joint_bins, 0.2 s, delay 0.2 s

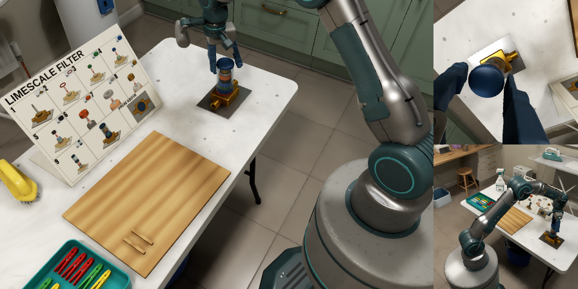R joints 3 43 80 0 57 25, 672 -33 140, -1 0 -100, 47 88 0, 68. Torso joints 106. Base. Camera -48 597 876, 49 -43 -76, -66 -75 0

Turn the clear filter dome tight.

129 122 139 129 123 42 193 128 128 128 128
